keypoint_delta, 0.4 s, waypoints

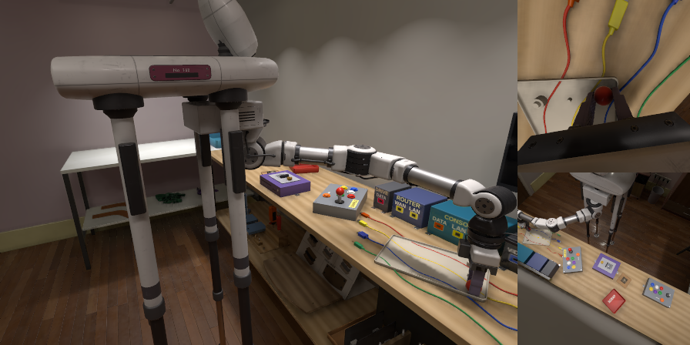R 518 500 592, 1 100 1, -49 1 -87, 31. Base. Camera 525, -1 31 95, 100 3 0

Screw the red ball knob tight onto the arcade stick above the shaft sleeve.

R499443534482500474516500525 B500501500
